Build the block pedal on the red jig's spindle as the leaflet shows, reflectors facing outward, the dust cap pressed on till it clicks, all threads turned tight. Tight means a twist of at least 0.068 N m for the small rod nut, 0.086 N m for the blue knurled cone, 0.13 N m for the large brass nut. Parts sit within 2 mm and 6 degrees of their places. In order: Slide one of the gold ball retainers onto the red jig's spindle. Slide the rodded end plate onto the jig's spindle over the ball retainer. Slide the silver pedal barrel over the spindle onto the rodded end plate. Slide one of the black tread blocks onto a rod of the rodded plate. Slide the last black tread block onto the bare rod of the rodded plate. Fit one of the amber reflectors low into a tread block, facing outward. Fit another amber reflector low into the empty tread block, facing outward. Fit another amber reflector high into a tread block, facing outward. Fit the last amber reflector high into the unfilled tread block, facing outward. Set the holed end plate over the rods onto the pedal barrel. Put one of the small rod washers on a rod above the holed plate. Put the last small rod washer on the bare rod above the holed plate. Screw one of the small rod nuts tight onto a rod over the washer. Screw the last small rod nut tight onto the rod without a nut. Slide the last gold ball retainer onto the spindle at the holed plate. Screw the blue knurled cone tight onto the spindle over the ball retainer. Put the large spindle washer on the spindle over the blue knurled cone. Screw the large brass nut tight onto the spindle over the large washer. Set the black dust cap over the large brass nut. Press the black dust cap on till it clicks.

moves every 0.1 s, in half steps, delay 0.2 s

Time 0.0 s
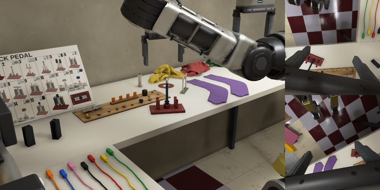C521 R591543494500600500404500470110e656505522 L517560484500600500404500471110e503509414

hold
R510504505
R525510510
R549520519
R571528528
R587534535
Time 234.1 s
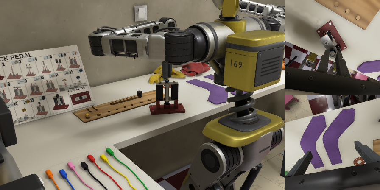C521 R596575595500600500418500443110e666540591 L524594547500600500566500575018e463548509

hold
L500500500500500500510
L500500500500500500508
hold
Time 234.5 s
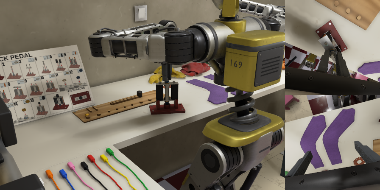C521 R596575595500600500418500443110e666540591 L524595547500600500566500575019e463548509

hold
hold
hold
L500488500
L498474501
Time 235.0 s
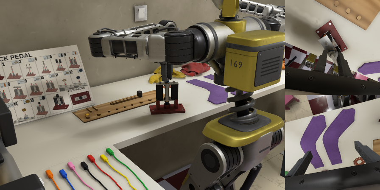C521 R596575595500600500418500443110e666540591 L524595547500600500566500575026e463548509

L498474501500498500500
L493480498500492500500e494482494
L473484495500476500500
L450490490500456500503
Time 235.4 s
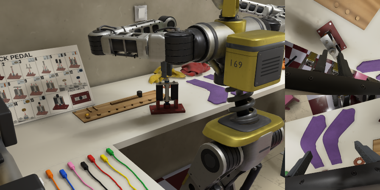C521 R596575595500600500418500443110e666540591 L524590547500600500564500577026e463545508

L428502488500436500500
L414514484500420500500
L405524483500414500500
L402530482498412501500
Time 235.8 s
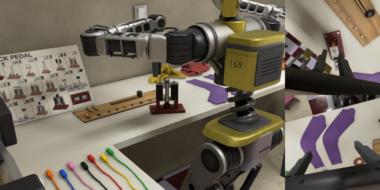C521 R596575595500600500418500443110e666540591 L509590544500600500523500597029e457545495

L402532482498412501500
L404532481501412502500e491508427
L404532481501412502500e494504430
L404532481500414500500e499502443
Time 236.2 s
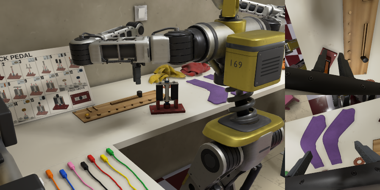C521 R596575595500600500418500443110e666540591 L490596540500600500464500593029e453548481

L403532484500414500500
L403530484501412502500
L402532482498412501500
L404532481500412500500
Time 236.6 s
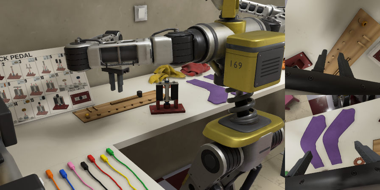C521 R596575595500600500418500443110e665540591 L466604536500600500410500543029e453549465

L407532482501416502500
L414534484501422502500
L432534488500438500500
L452530491500458500500
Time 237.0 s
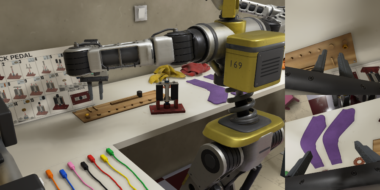C521 R596575595500600500418500443110e665540591 L445612532500600500402500480029e453551460

L477530495499478503500
L493528498501492502500
L500518500
hold
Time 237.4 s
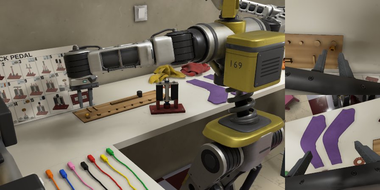C521 R596575595500600500418500443110e665540591 L439618531500600500409500460029e454553461

hold
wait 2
L499510503e499496504
L498522505
L498530505
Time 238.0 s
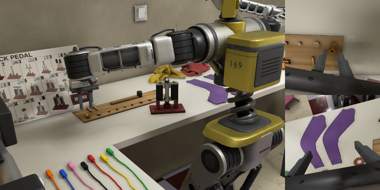C521 R596575595500600500418500443110e665540591 L438619531500600501408500460029e454553461

L500532500
L500528500
L500520500
L500510500
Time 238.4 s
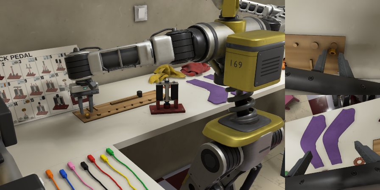C521 R596575595500600500418500442110e666540591 L438626531500600500408500460029e454555462

hold
hold
L500500500500500500484
hold
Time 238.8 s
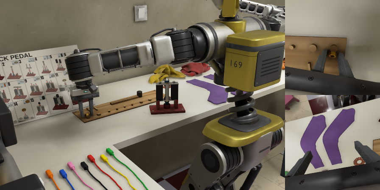C521 R596575595500600500418500443110e666540591 L438628531500600501408500460029e454556463

hold
hold
L499500503
L496500508
L496500512
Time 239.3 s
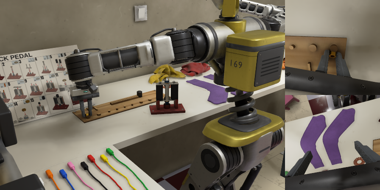C521 R596575595500600500418500443110e666540591 L438628531500600500408500460019e454556463

L496498512
L496498508500500500510
L499500503500500500505
hold
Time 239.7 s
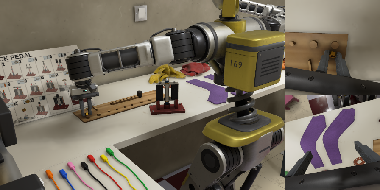C521 R596575595500600500418500443110e666540591 L437627534500600500408500460029e454556465

hold
L500494500
L500482500
L500472500
L500472500
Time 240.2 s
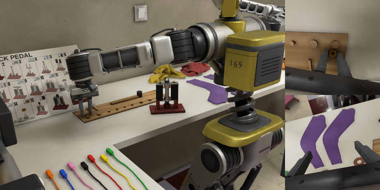C521 R596575595500600500418500443110e666540591 L437626534500600500408500460024e454556465

L500480500
hold
hold
hold
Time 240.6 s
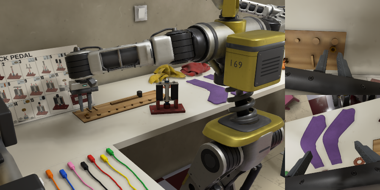C521 R596575595500600500418500443110e666540591 L437621534500600501408500460024e453554464

L499498498500490500500
L501494497500480500504
L501494497500470500500
L501496497500466500500
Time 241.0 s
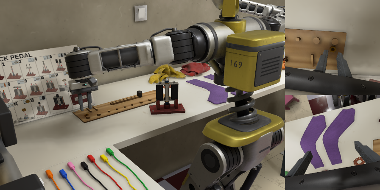C521 R596575595500600500418500443110e666540591 L437621533500600500412500453028e453554464

L501498497500472500500
L502500499500478500500
L501504497500472500500
L501510497500464500500
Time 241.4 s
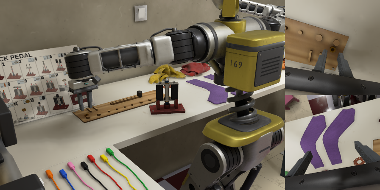C521 R596575595500600500418500443110e666540591 L438620533500600500424500435028e453554463

L499522498500472500500e499500504
L500530500500486500500
L500528500
L500524500
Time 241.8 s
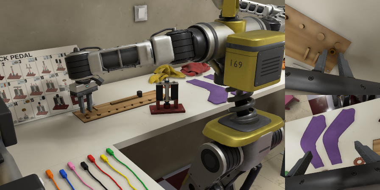C521 R596575595500600500418500443110e666540591 L438625533500600500438500421028e454555464

L500514500500500500500
L499504498500500500472
L499500498
hold
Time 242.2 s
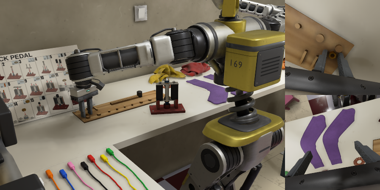C521 R596575595500600500418500443110e666540591 L438628533500600500439500421025e454556464

hold
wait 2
L500484500
L500472500
L501474502
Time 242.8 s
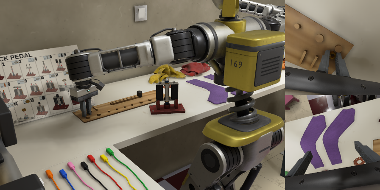C521 R596575595500600500418500443110e666540591 L438627532500600500439500421016e454556464

L505480502500498500500
L523474505500492500500
L543466506500486500500
L565460511499478498500
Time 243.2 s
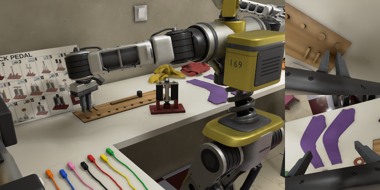C521 R596575595500600500418500443110e666540591 L439622533500600500440500420016e454554463

L584456515499472498500
L595454517500470500500
L599454516500468500500
L599456516499468498500e497486533
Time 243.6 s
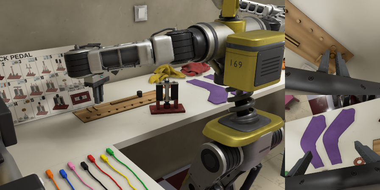C521 R596575595500600500418500443110e666540591 L457611536499600501457500409016e453552464

L600458518499468498500
L600458518499468498500
L599456516499466498500
L599456516499466498500
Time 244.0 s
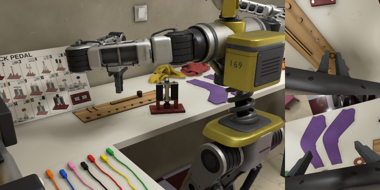C521 R596575595500600500418500443110e665540591 L479602539500600500480500402016e453550472

L600456518500466500500
L600458518500468500500
L599458516500468500500
L596462515499468498500e529472587
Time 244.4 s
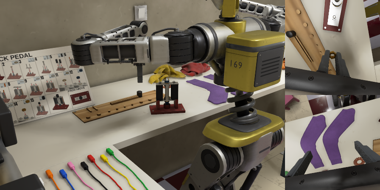C521 R596575595500600500418500443110e665540591 L499593543500600500503500400016e454548484

L590466515499468498500e535470581
L572480512500474500500e530464561
L552494509500482500500e523466541
L529510504499490498500e511486519
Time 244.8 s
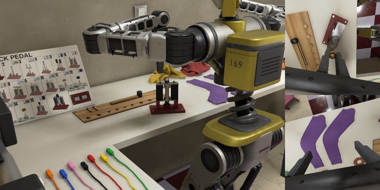C521 R596575595500600500418500443110e666540591 L521585546499600500527500404016e462541506

L510522503
L500518500
hold
hold
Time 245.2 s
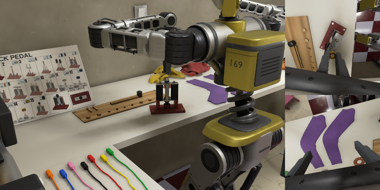C521 R596575595500600500418500443110e666540591 L524588547500600499532499405016e464539509

L500512500
L500522500
L500524500
L500520500
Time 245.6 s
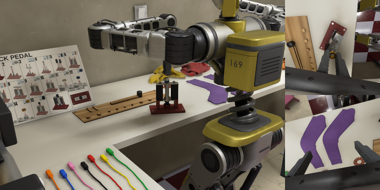C521 R596575595500600500418500443110e666540591 L524590547500600500531500405016e463541509

L500512500
hold
hold
L500502500502524499500
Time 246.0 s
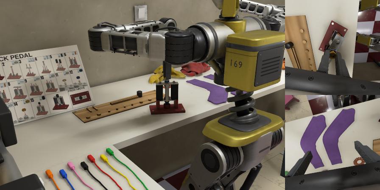C521 R596575595500600500418500443110e666540591 L524593547500600500531500405016e463543509

L498502501502554499500
L498502501500584500500
L498502501500606500500
L498502501500616500500
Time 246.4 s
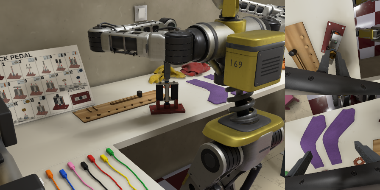C521 R596575595500600500418500443110e666540591 L524593547500600500504500400016e463543508

L498502501500620500500
L498502501502620499500e500500500
L498502501502618499500
L499502503500618500500
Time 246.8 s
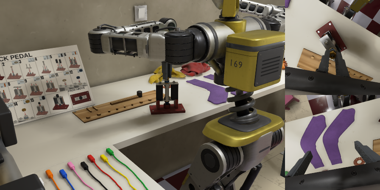C521 R596575595500600500418500443110e666540591 L524593546500600500419500441016e463544509

L499502503500620500500
L499502503502620499500
L499502503502618499500
L501502502500618500500e501496502
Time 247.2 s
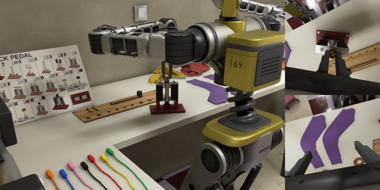C521 R596575595500600500418500443110e666540591 L524593546500600500404500526016e463545509

L501502502500620500500
L501502502500620500500
L501502502500618500500
L501502502499618498500
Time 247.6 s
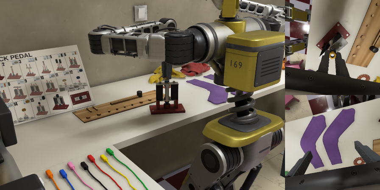C521 R596575595500600500418500443110e666540591 L524593547499600500460500592016e463545509

L501500502499620498500
L501500502500620500500
L501500502502618499500e503498501
L500500500502618499500
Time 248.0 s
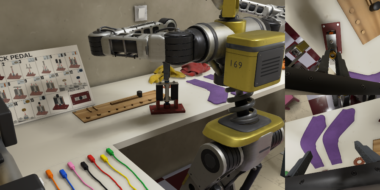C521 R596575595500600500418500443110e666540591 L524593547500600500547500588016e463547509

L500500500500618500500
L500500500500618500500
L500500500500618500500
L500500500500618500500
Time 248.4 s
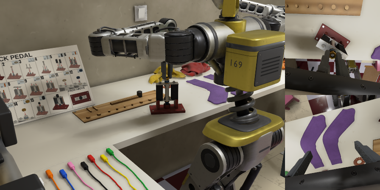C521 R596575595500600500418500443110e666540591 L524593547500600500598500518016e463547509

L500500500499614498500
L500500500500592500500e500496500
L500500500500562500510
L500500500500512500508
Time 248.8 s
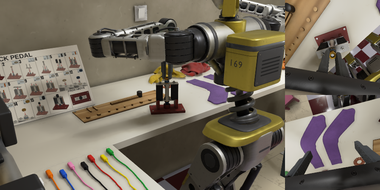C521 R596575595500600500418500443110e666540591 L524593547500600500585500447016e464548509

L500500500500462500500
L500500500500422500500
L500500500500398500500
L500500500500388500500
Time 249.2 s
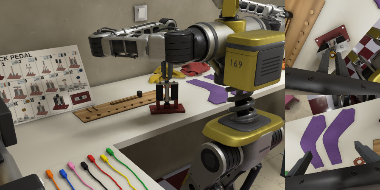C521 R596575595500600500418500443110e666539591 L524593547500600500591500459016e463548509

L500500500500384500500e500492500
L500500500500384500500
L500500500500386500500
L500500500500386500500
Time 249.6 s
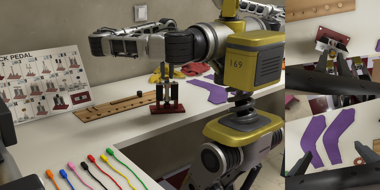C521 R596575595500600500418500443110e666540591 L524593547500600500590500543024e463547509

L500500500498386501500
L500500500498386501500
L500500500500386500500e497492497
L500500500500386500500
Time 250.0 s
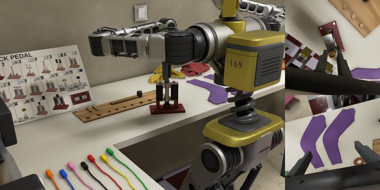C521 R596575595500600500418500443110e666540591 L524593547500600500526500597024e464547509

L499500498500386500500
L500500500500384500500
L500500500500384500500
L500500500500386500500
